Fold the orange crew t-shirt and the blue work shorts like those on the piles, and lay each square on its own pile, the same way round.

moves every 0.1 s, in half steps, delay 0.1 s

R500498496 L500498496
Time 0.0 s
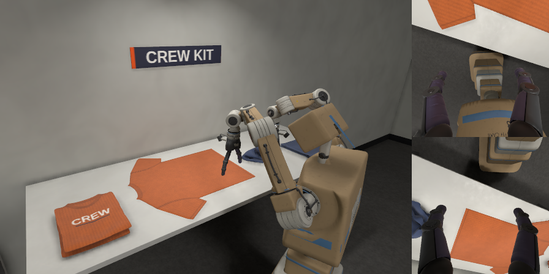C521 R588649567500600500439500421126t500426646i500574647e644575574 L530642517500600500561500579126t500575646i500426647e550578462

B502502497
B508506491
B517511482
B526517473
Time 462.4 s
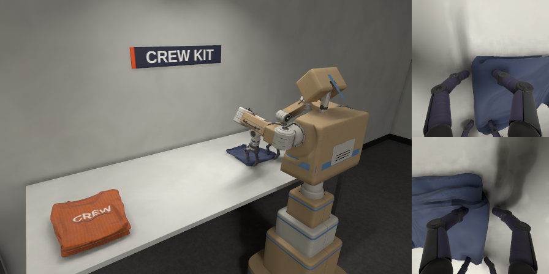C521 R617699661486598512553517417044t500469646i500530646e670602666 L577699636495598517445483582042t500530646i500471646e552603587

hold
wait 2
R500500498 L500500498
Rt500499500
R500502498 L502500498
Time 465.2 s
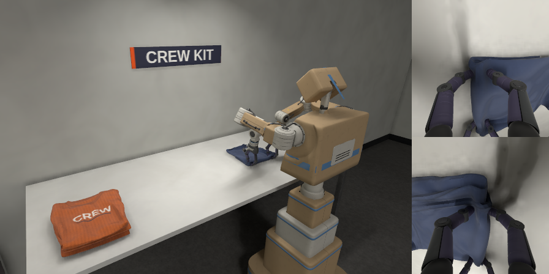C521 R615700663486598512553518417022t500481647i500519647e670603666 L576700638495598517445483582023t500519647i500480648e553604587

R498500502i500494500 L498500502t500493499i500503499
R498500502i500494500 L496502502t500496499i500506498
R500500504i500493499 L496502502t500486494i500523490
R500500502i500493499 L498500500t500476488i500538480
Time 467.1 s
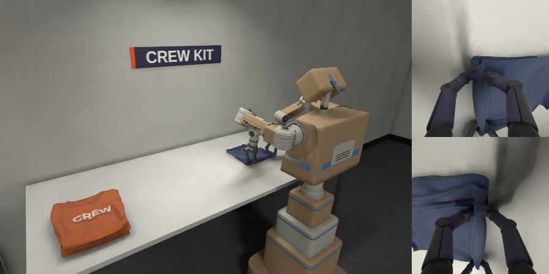C521 R614700664486598512553518417004t500485644i500506645e669604666 L575700639495598517445483582004t500511644i500490644e553604587

R490456519507500505500 L489458511507498505500
R485444522509500505500 L486444516509498507500
R485440524511500507500 L486440520511498507500
R483438528513500510500 L483440524513500510500
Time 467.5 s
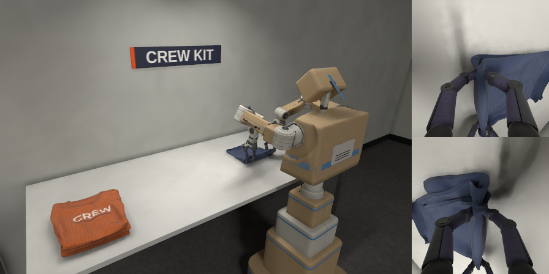C521 R612693668484597516553522418004t500485644i500505645e670599666 L573693642492597521445478581004t500511644i500490644e553600586

R480442530515500510500 L481442528515500510500
R481444528515502508500 L481444528515500510500
R481444528515502508500 L481446528515498510500
R481444528515502510500 L478444530515498510500
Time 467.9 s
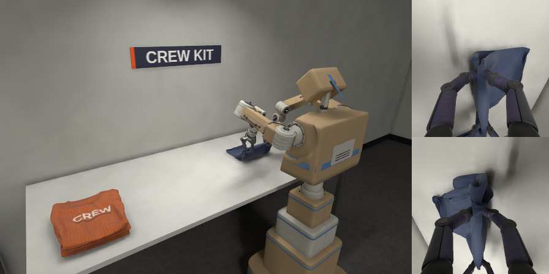C521 R608681674478594525551533420004t500485644i500505645e672592665 L569681648486594531447467578004t500511644i500490644e552593585

R480444530515500510500 L480444530515498510500
R480444530515500510500 L481442528513500510500
R480442530515500510500 L481442528513500510500
R481442528515502510500e499474490 L481444528515500510500
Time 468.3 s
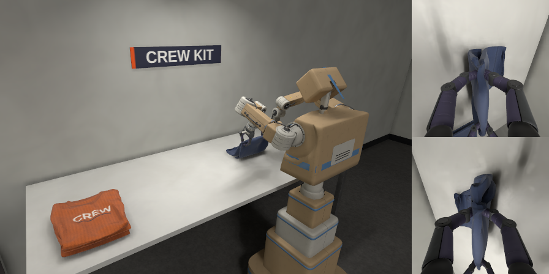C521 R604670681472590534548544424004t500485644i500505645e673587664 L564670655479590539449456574004t500511644i500491644e553588584

R481442528515502510500e497472488 L481442528515498510500
R481444526513502508500 L481444526515498510500
R481442528513500510500 L481442528515500510500
R481442528515500510500 L481442528515500508500
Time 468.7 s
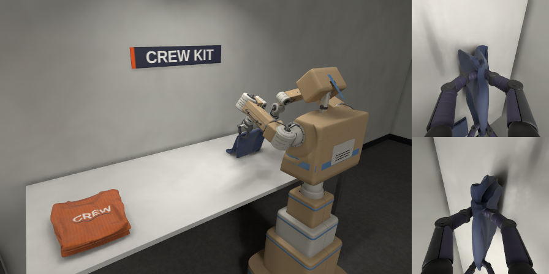C521 R599659687467584543544554428004t500485644i500505645e673581662 L560659661473584548452446569004t500511644i500491644e555583583

R483442528515500510500 L483442526513498508500
R483440526515502508500 L481440526513498510500e516478498
R483440526513502510500 L483440526515500510500
R483440524513500510500 L483440524515500510500
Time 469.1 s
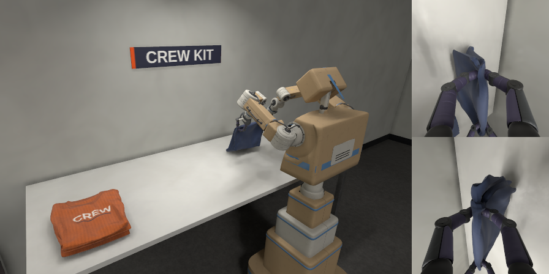C521 R595648694462577551540563434004t500485645i500505645e674577660 L556648668469578555455437563004t500511644i500491644e557579582

R483438524515500510500 L483440524513498508500
R483440522515502508500 L483440524513498510500
R486444520513502508500i500464475 L486444520513500508500t500475486
R488450517509500507500 L488450517511500507500
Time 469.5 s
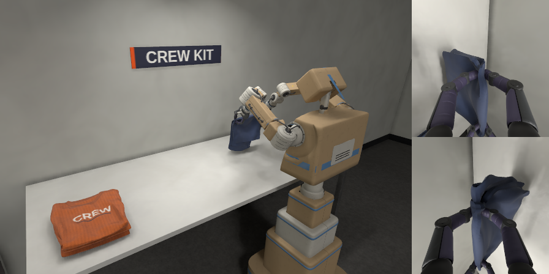C521 R591636700458570558535571440004t500485645i500505645e673574658 L552636674464570561458429557004t500511645i500491644e559575581

R490460513507500507500 L490458513509500505500
R495468509507500505500 L495470507507500505500
R498482504 L496482502
hold
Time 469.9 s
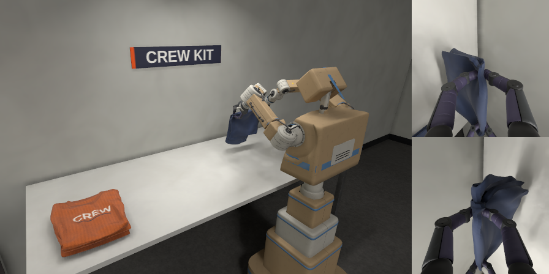C521 R589628703455565562532576444003t500485645i500505645e674572657 L550628677461565566461424552004t500511645i500491644e560573580

hold
hold
hold
hold
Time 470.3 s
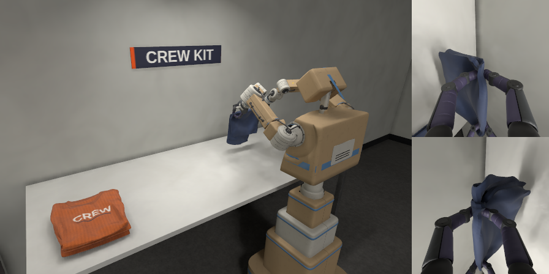C521 R589627703455564562532577444003t500485645i500505645e674572657 L549627677461564566461423552004t500511645i500491644e560573580

hold
R502498496
hold
hold
